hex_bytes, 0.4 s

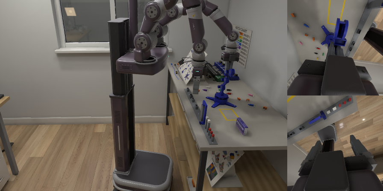R 274 469 1101, 0 100 0, -24 0 -97, 94. L 529 466 1358, 0 100 -1, -100 0 -2, 9. Base. Camera 725, 0 42 91, 100 1 0

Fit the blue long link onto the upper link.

7FE7FE7FF8008008000007D0758812800800800FED800800800
